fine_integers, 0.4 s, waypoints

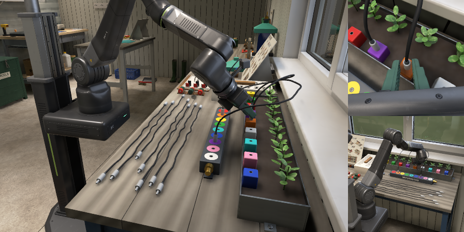R 716 -161 964, 58 41 -71, 58 -81 0, 19. Base. Camera 678 -957 1278, -23 89 -39, 97 25 -1
71615,-16125,96371,-25771,-8268,-10709,1938,0,0,0

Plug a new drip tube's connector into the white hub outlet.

63401,-21704,108265,-26616,-11428,-6357,1938,10,-1,-2
